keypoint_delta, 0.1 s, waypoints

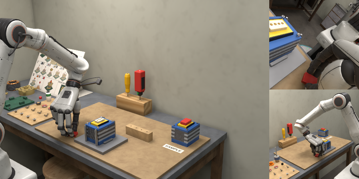R -294 659 1340, 0 100 -2, -34 -2 -94, 24, tips 21 40 177, 34 85 179, 9 87 178, -14 58 84, -30 57 77. Base. Camera 1496, -1 33 94, 100 2 0

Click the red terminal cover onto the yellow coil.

R500483501495500485506500513t501509498i499496499m500497499r500500500l501500500 B500500500
